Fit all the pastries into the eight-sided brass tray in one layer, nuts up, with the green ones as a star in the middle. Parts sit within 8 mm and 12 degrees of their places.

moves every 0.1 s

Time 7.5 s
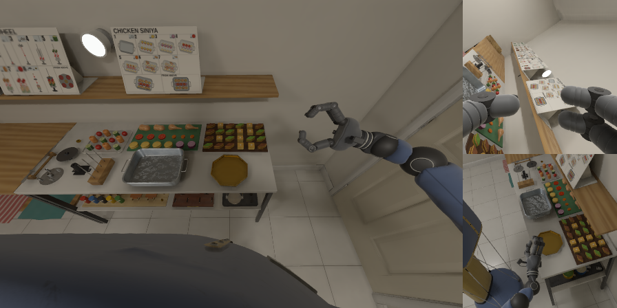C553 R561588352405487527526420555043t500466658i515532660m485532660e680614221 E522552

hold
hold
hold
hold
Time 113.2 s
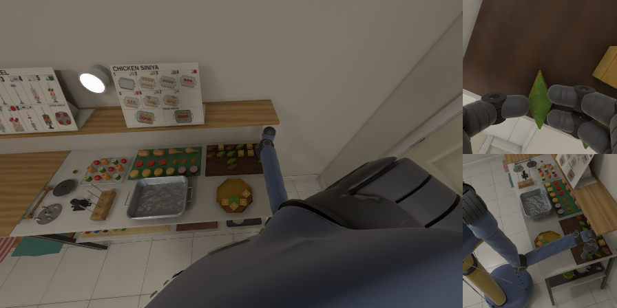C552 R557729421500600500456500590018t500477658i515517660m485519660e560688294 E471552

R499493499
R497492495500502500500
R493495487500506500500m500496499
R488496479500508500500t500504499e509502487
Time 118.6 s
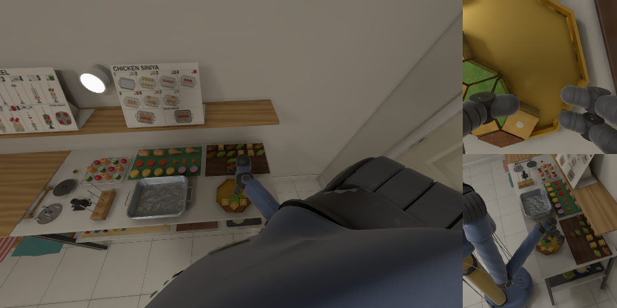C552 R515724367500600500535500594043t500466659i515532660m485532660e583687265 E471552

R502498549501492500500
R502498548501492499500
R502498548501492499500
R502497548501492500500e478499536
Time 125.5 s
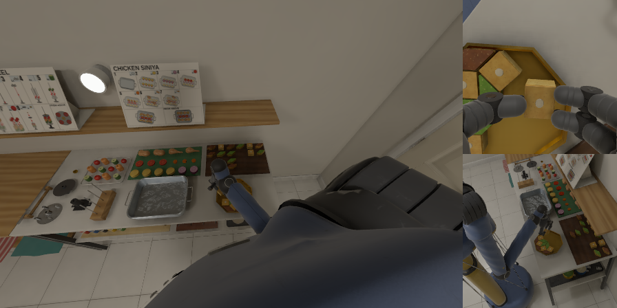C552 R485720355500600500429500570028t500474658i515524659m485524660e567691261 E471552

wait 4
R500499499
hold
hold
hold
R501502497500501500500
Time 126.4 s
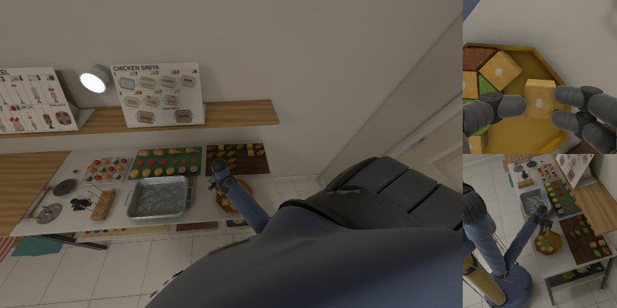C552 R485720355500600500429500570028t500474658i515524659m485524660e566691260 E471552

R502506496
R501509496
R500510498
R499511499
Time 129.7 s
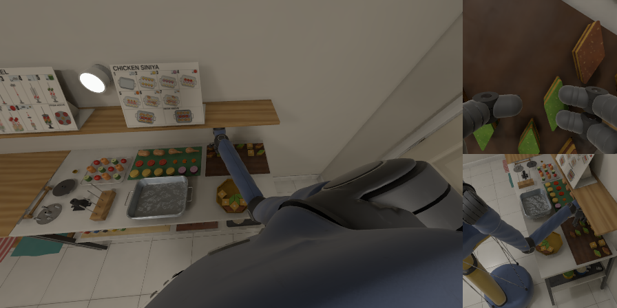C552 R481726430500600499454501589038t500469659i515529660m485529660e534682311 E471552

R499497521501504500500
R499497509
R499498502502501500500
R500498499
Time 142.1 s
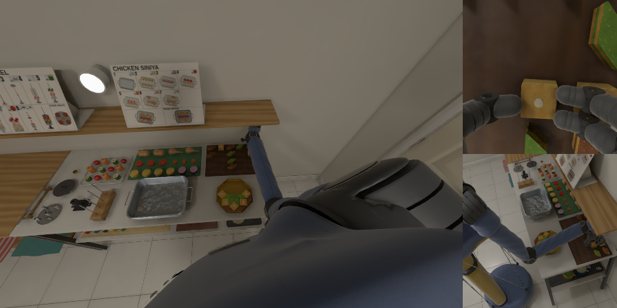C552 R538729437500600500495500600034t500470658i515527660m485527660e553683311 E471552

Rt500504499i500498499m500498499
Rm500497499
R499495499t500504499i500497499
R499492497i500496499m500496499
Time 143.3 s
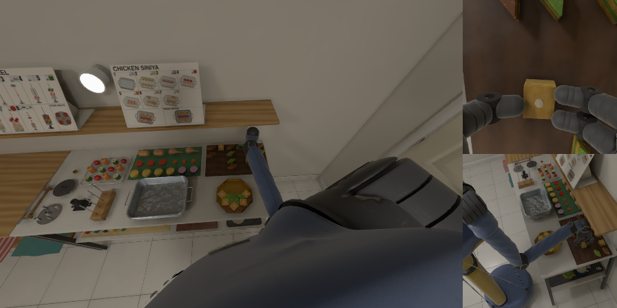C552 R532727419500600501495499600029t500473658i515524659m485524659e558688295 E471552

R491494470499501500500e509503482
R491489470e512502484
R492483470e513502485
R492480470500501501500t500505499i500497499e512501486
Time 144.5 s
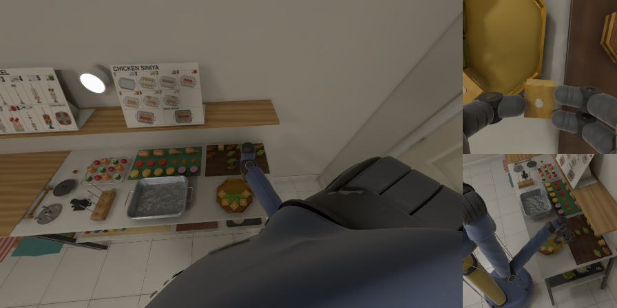C552 R522720380500600501498499600027t500474659i515524660m485524660e574689270 E471552

R492498470
R492498471
R493499476
R494499483499501500500
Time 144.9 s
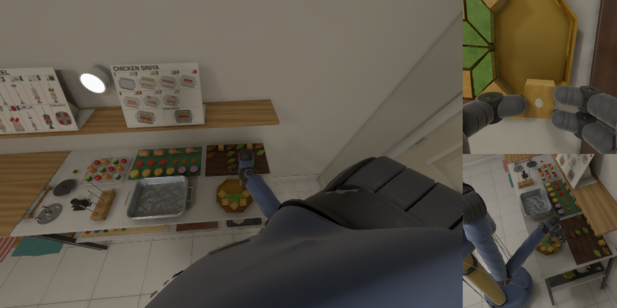C552 R518720370500600501499499600027t500474659i515524660m485524660e579688263 E471552

R497499490
hold
Rt500505498i500496499m500496499
hold
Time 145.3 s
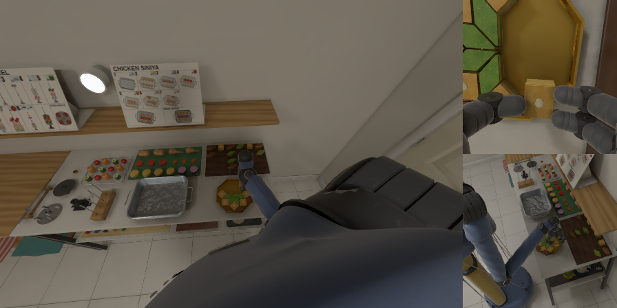C552 R518720368500600500500500600027t500474659i515524660m485524660e580688262 E471552

hold
R499502498
R500505497
R500508497
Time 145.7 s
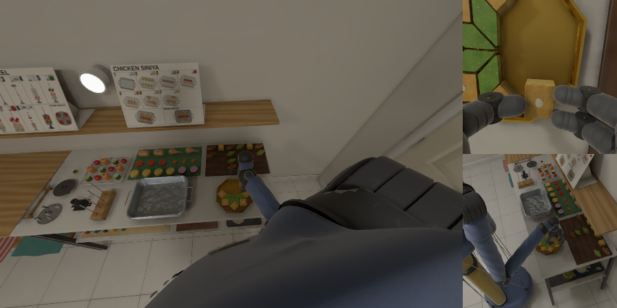C552 R518721368500600500500500600027t500474659i515523660m485523660e579688261 E471552

R500509498
R499511499
R500512499
R500509498
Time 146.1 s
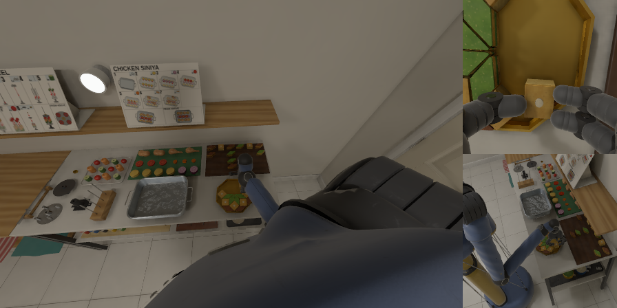C552 R518727368500600500500500600027t500474659i515523660m485523660e577689259 E471552

R500505498
hold
hold
R500499499
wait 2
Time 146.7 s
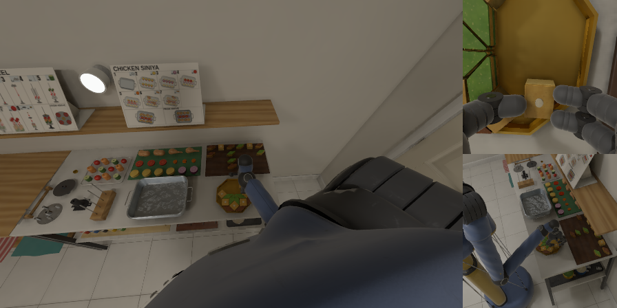C552 R518728368500600500500500600027t500474659i515523660m485523660e577689258 E471552

hold
Rt500503498i500498499m500498499
R500497499t500499500i500499500m500499500
Rt500498500i500502500m500502500
R500496499t500497500i500503500m500503500
R499494499t500495500i500506500m500506500
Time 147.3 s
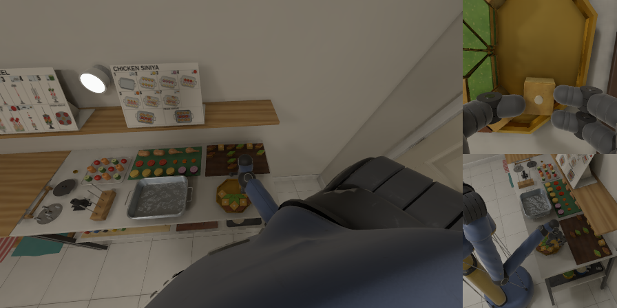C552 R518728368500600500500500600030t500472659i515525660m485525660e577689258 E471552

R497492501
R487490513500497500500t500498500
R476489527500494500500
R468492537500492500500
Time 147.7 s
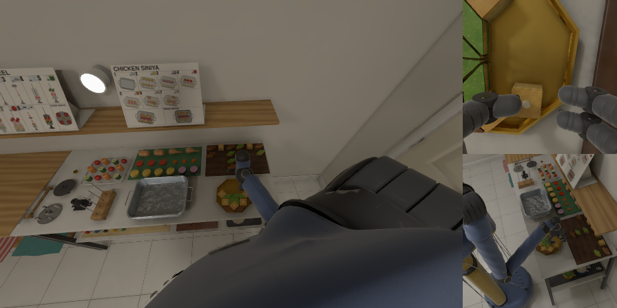C552 R513724374500600500496500600038t500469659i515529660m485529660e574690266 E471552

R464496541500492500500
R463498541500493500500
R463497541501493501500
R463498541501492501500
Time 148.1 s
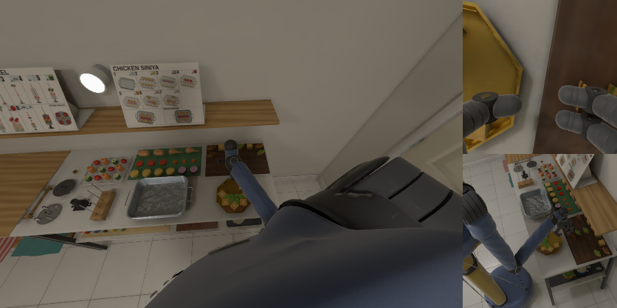C552 R498724391501600499485501599038t500469659i515529660m485529660e560690284 E471552

R463499541501492501500
R463503541501493500500
R462506541501493500500
R463504542501492501500
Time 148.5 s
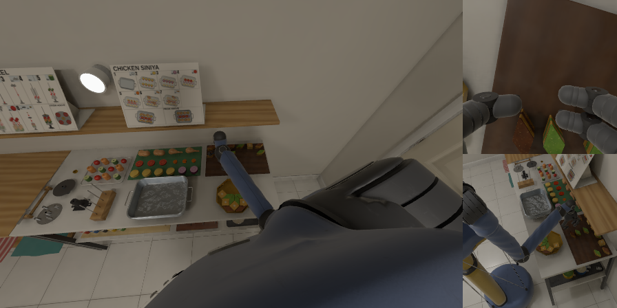C552 R482726409501600499474501596038t500469659i515529660m485529660e544687300 E471552

R463500542502492501500
R463497541502493501500
R465497539502493501500
R473498531501492501500
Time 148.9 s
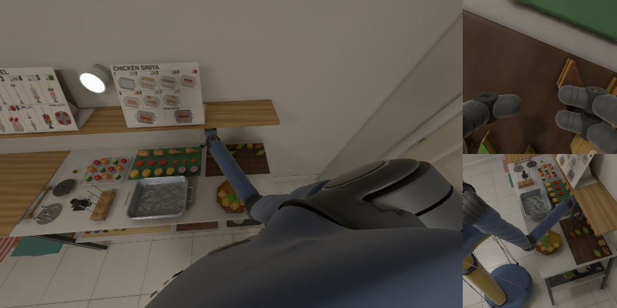C552 R469726425500600499464501593038t500469659i515529660m485529660e528680315 E471552

R481498520501493500500
R491498509501496500500
hold
hold
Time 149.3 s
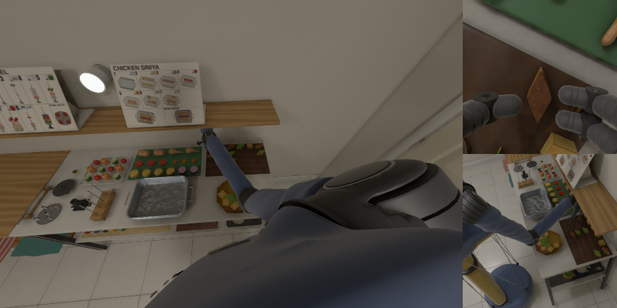C552 R462726433501600499457501590038t500469659i515529660m485529660e524677320 E471552

hold
R500504498t500504500i500497500m500497500
R499508498t500504499i500499499m500499499
R499506498t500503500i500497500m500497500
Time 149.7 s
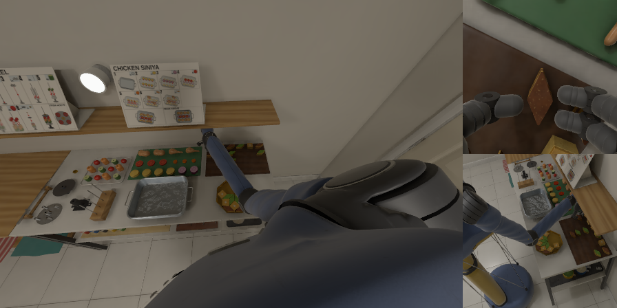C552 R462728433500600500457500590034t500472658i515528660m485528660e523677320 E471552

Rt500501500i500499500m500499500
Rt500502499i500498500m500498500
Rt500500501i500499500m500499500
Rt500500499i500499500m500499500
Rt500503500i500496500m500495500
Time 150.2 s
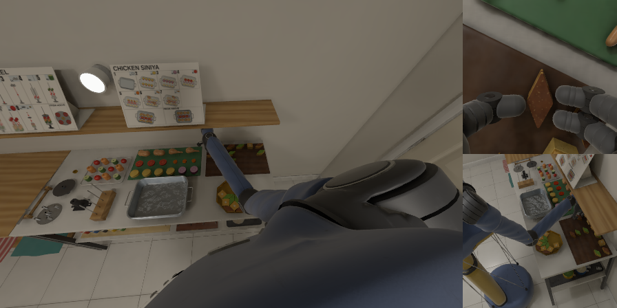C552 R462729433500600500457500590030t500473658i515526660m485526660e523678319 E471552

Rt500504500i500496500
Ri500496500
Rt500503500i500496500m500495500
Rt500503500i500496500
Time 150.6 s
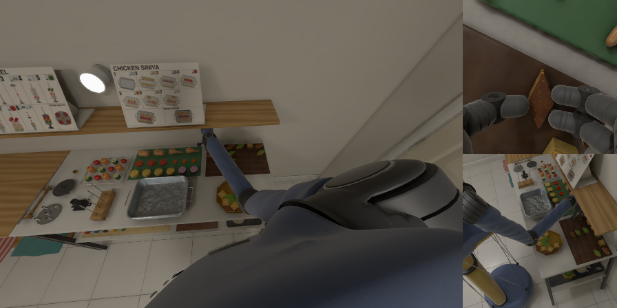C552 R462729433500600500457500590021t500477659i515521660m485521660e523678319 E471552

Rt500503500i500496500m500495500
Rt500498500i500496501m500501500
Rt500500499i500499500m500499499
Rt500502498i500499499m500498499
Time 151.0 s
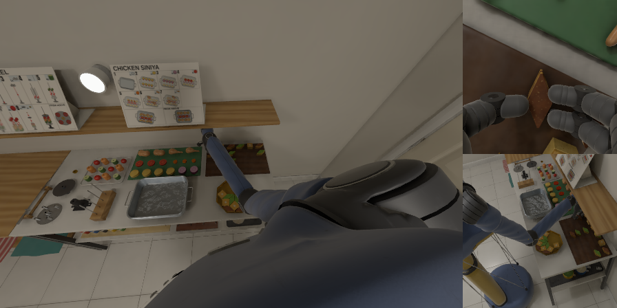C552 R462729433500600500457500590020t500476659i515518660m485520660e523678319 E471552

Rt500505498i500498498m500496498
Rt500503499i500499499m500497499
Rt500503499
Rt500503499i500498499
R500498499m500497499
R500495499t500504499m500496499
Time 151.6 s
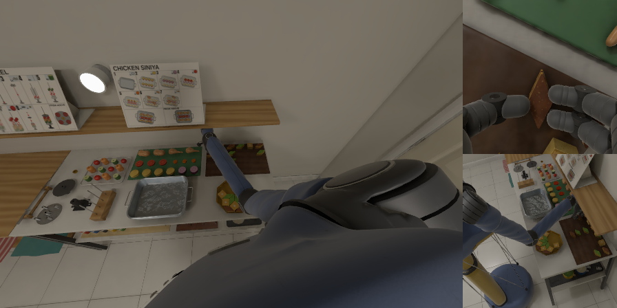C552 R462729433500600500457500590018t500478658i515518660m485519660e523678319 E471552

R500492497501499500500
R502493490501494500500t500504498i500497499
R504497480500489500500m500495498
R506499473500486500500t500504498
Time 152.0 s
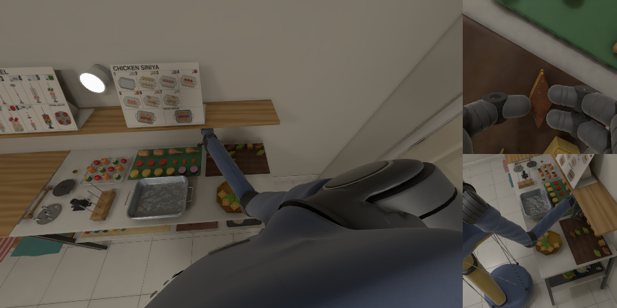C552 R463727429500600500449500586017t500478659i515518660m485519660e525679316 E471552

R506498469500485500500t500505498i500497499
R506499467499485500500i500497499m500495498
R506499467499485500500
R506499467500486500500t500505497i500496499e511509477
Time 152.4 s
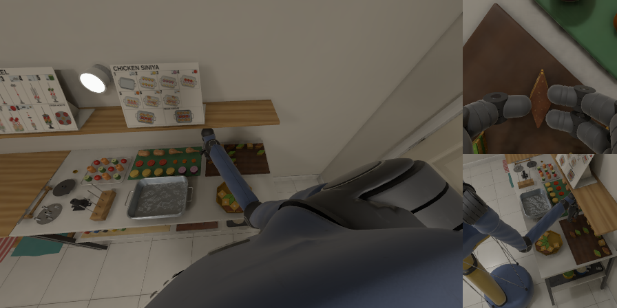C552 R466727416500600500432500573016t500479659i515517660m485518660e530684305 E471552

R507498468500486500500
R507491468499485500500
R506483467499485500500
R506481467499486499500
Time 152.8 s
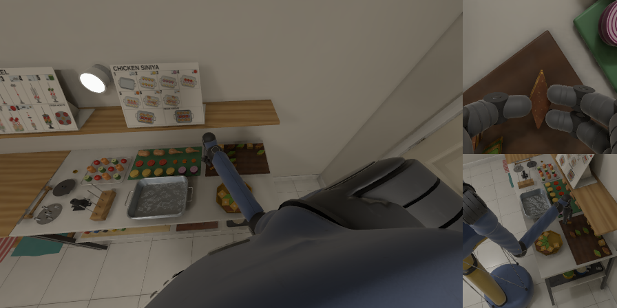C552 R469723402499600501417499556016t500479658i515517660m485518660e535688294 E471552

R507485467499486499500
R507492468499485500500
R506497467500485500500
R506499467500486500500
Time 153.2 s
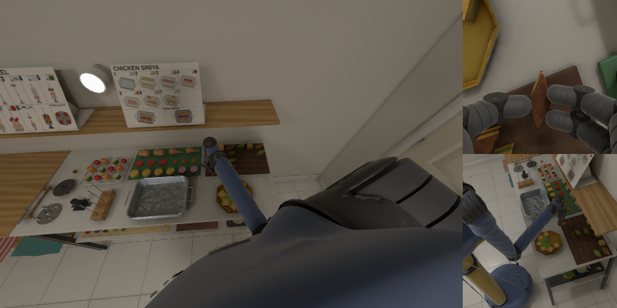C552 R472720391499600500408499540015t500479658i515517660m485518660e538690283 E471552

R506499467499486499500
R506499468499486499500
R506499468500485500500
R507500467500485500500
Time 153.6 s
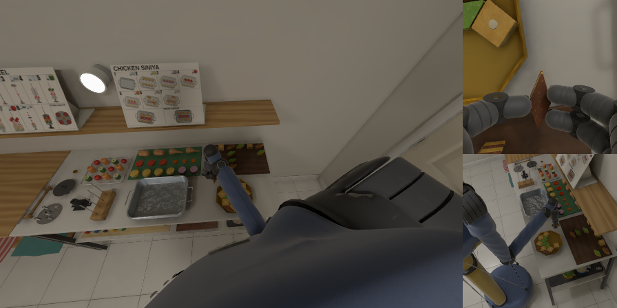C552 R475720376500600501401500517015t500479658i515517660m485518660e542692271 E471552

R507500467499486500500
R507499467499486500500
R507499467500486500500
R506499467500485499500
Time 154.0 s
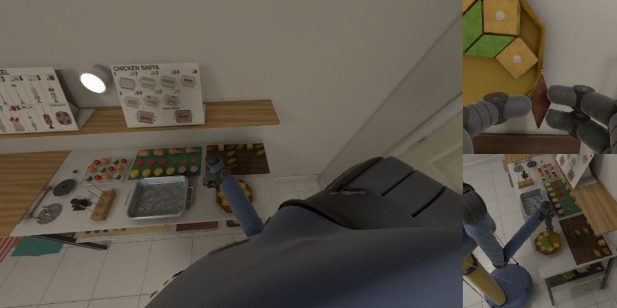C552 R478720362499600501400499495015t500479658i515517660m485518660e546692258 E471552

R506499467499485499500
R507499468499486500500e511498474
R506500468500486500500e519497478
R505499474500485500500e522498486
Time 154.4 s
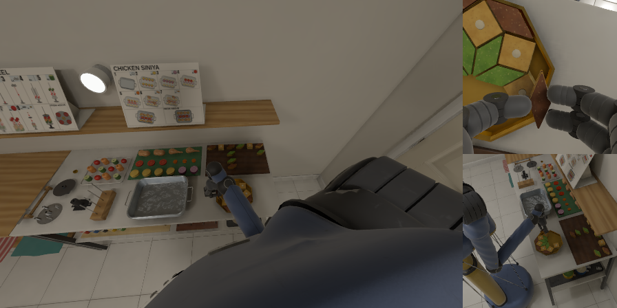C552 R480720350500600500403500476015t500479658i515517660m485518660e553691247 E471552

R504499481500486500500e514498490
R502499490499492500500e503499493
Re498499496
R499499499
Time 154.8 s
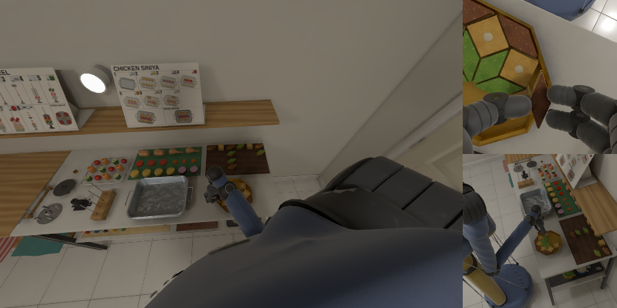C552 R481720344500600500408500461015t500479658i515517660m485518660e557690245 E471552

Ri500497499m500494498
hold
hold
R500499498
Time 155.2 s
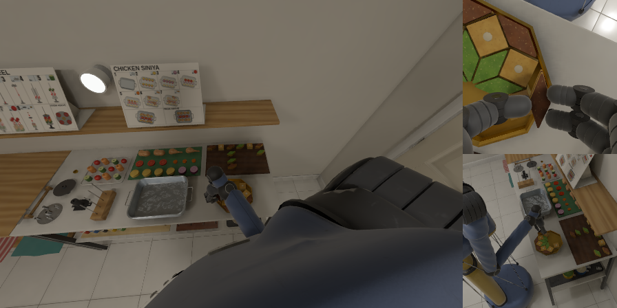C552 R482720344500600500408500462015t500479658i515517660m485517660e557690245 E471552

hold
hold
R500499499
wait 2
R500503498500499500500
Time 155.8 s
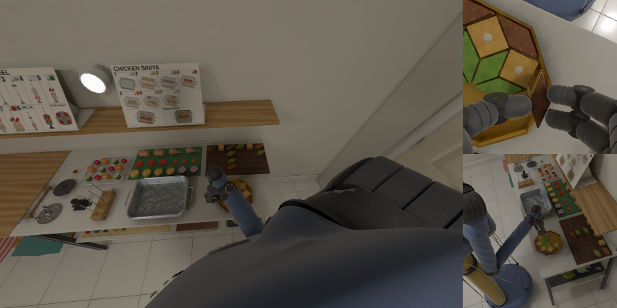C552 R482720344500600500408500461015t500479658i515517660m485517661e557690244 E471552

R501506498
R501509498
R500510499
R500511499
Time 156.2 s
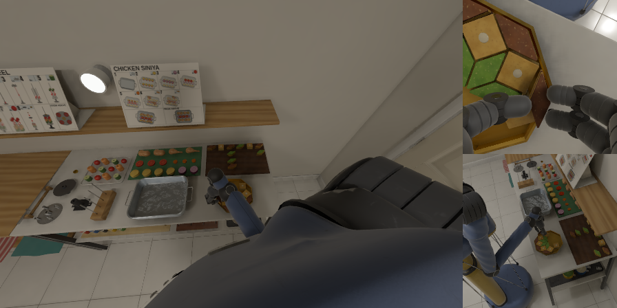C552 R482725344500600499408500461015t500479658i515517660m485517661e558690243 E471552

R499511499
R499509499501500500500
R500505499
R500502499
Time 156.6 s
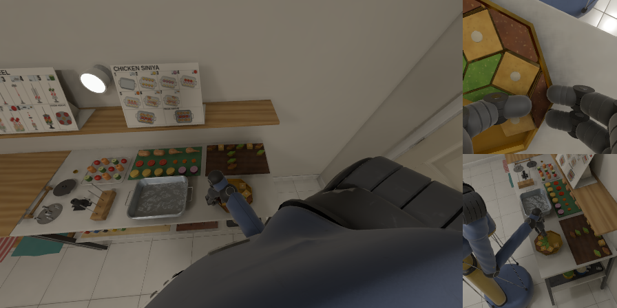C552 R482729344500600500408500461015t500479658i515517660m485517660e559690243 E471552

hold
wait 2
Rt500502499i500499499m500497498
R499498499t500501500i500499500m500499500
R499497499t500498500i500502500m500502500
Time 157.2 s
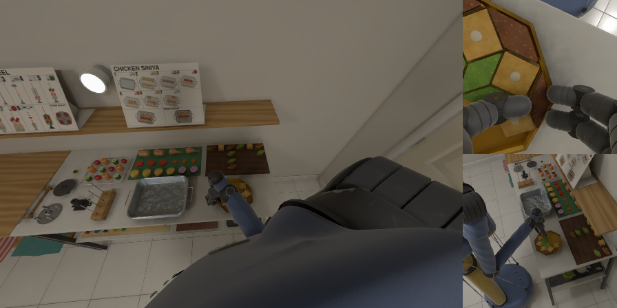C552 R482729344500600500408500461015t500479658i515517660m485517661e559690243 E471552

R500496499t500497500i500503500m500503500
R500494499t500495500i500505500m500505500
R501492500500501500500t500494500i500508500m500508500
R509490511500506500500t500496500
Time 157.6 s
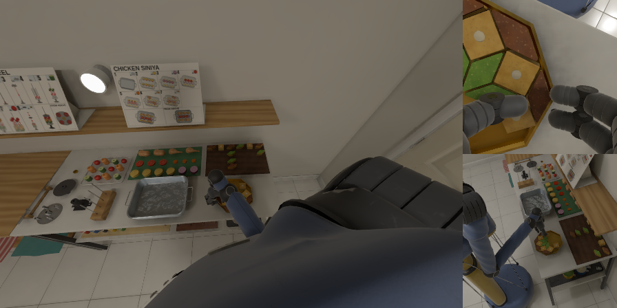C552 R482727344500600500408500461025t500474658i515521660m485522661e559690243 E471552

R518490523500512500500
R524493531500515500500
R527497534500516500500
R528498535500516499500
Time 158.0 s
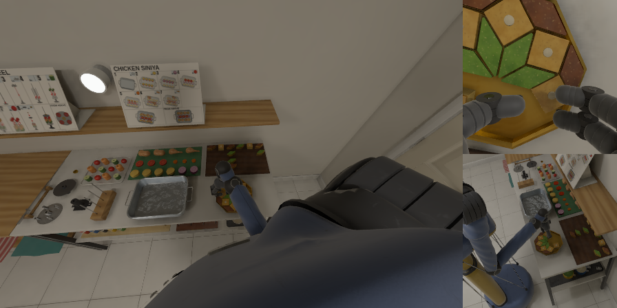C552 R492724356499600500402499480031t500472658i515526660m485526661e554691247 E471552

R528498536501516499500
R529499536501516499500
R529499536501516499500
R528498535500516499500
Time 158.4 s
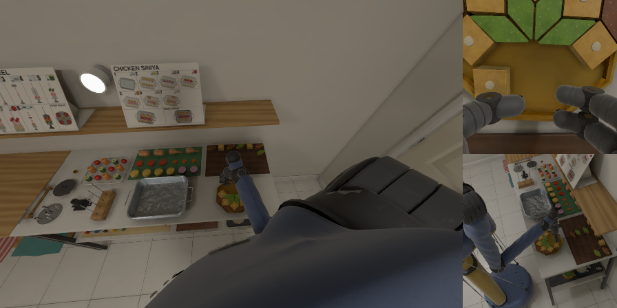C552 R504724372499600500400499504031t500472658i515526660m485526661e552692256 E471552

R528498535501515499500
R528499535501515499500
R529498536501516499500
R528498536501516499500
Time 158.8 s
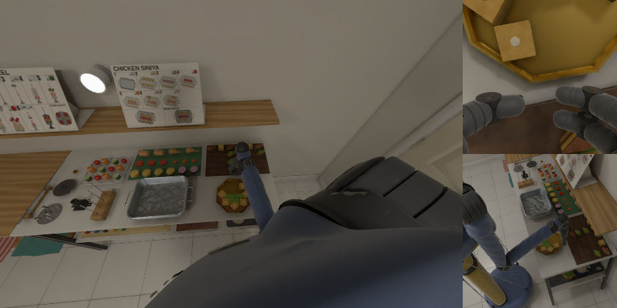C552 R516724387499600500404499527031t500472658i515526660m485526661e551692267 E471552

R528498535501516499500
R528498535501516499500
R528499535500516500500
R529502535500515500500
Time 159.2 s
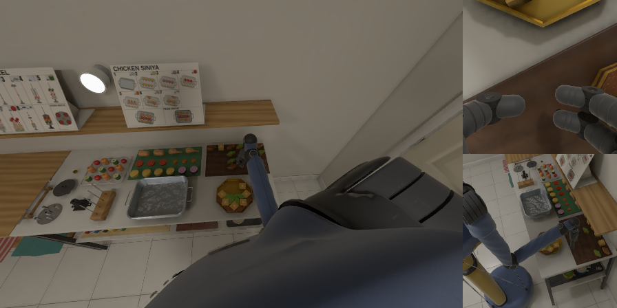C552 R527724401500600500411500546031t500472658i515526660m485526661e551691279 E471552

R528505535501515499500
R528505535501516499500
R528502536501516499500
R528499535501515499500
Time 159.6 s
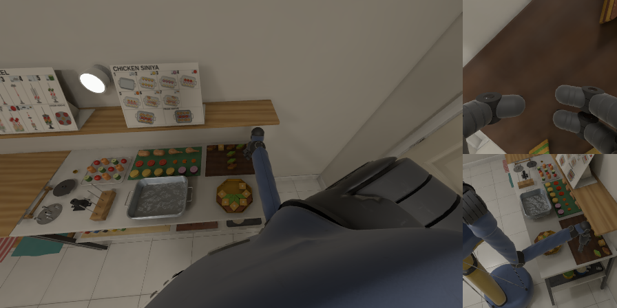C552 R539727416499600499425500566031t500472658i515526660m485526661e552689292 E471552

R528498535501515499500
R528497535501516499500
R527498533501516500500
R522498526501516500500
